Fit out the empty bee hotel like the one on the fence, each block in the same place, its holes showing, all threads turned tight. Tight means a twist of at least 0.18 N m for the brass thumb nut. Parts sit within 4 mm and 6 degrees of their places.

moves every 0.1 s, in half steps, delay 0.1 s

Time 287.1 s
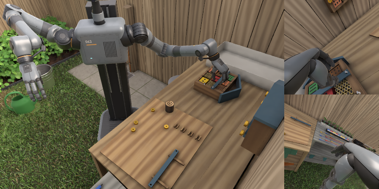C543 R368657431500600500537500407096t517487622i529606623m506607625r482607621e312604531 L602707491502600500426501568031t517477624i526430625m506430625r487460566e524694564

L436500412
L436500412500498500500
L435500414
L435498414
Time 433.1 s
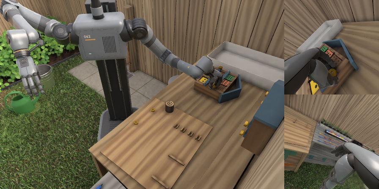C543 R368650432500600500537500407096t517487622i529606623m506607625r482607621e312596531 L599714491500600500415500447026t517476624i525433625m506433625r487460566e526692548

Lt500495500i499506500m500505500
L500500500t500496500i500501500m500502500
L500500500500508500500t500498499i500503499
L498500499500518500500t501487496i499508497m500506497r500500499
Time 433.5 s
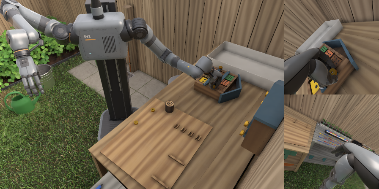C543 R368650432500600500537500407096t517487622i529606623m506607625r482607621e312596531 L599714491500600500414500448020t517472624i525436625m506436625r487460566e526691548

L498502499500548500500t502479493i499513496m500511495r500500497
L498502499500584500500
L496500498497606501500r500500497e487460602
L496502498497612501500t502479493i499512496m500511496r500500497
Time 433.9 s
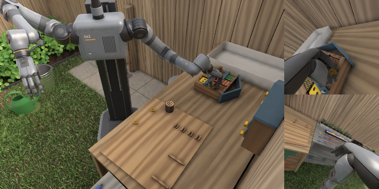C543 R368650432500600500537500407096t517487622i529606623m506607625r482607621e312596531 L598714491500600501400500492016t517470623i525439625m506437624r487460564e524687564

L496502498497612501500t503476491i499513495m500512495
L496502500497610501500t503473490i499515495m500514495r500500497
L496502500498610499500m500514494
L496504500499608502500r500499497
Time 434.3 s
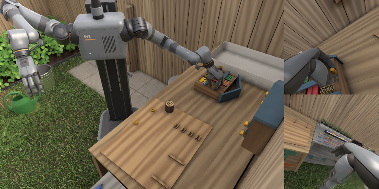C543 R368650432500600500537500407096t517487622i529606623m506607625r482607621e312596531 L598714491500600501426500568015t516470623i525439625m506437624r487459560e526673578

R498500499 L496504498499606502500
L498502499499606502500
L498500499499608502500t505472489i499513495r500499499
R502500496 L500500500497610501500
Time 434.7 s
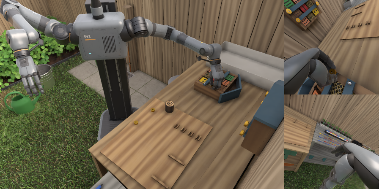C543 R367650432500600500537500407096t517487622i529606623m506607625r482607621e312596531 L598714491501600501496499600015t516470623i525440625m506437624r487458558e537663573

L500500500497612501500
L500498500500612500500
L503498499500612500500
L503498499502612501500e549460394
